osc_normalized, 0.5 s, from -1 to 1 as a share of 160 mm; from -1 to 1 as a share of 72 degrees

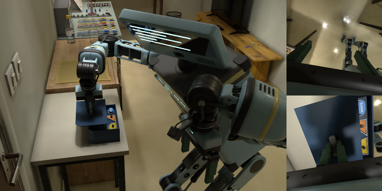R 449 -270 907, -2 -14 -99, -98 20 -1, 13. L 297 362 1095, 0 0 -100, 0 -100 0, 110. Base. Camera 636 839 1641, -32 -80 -52, -93 37 0

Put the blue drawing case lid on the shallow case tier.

[-0.049, 0.126, -0.062, 0.005, 0.000, 0.000, 1.00, 0.000, 0.000, 0.000, 0.000, 0.000, 0.000, -1.00, 0.000, 0.000, 0.000]
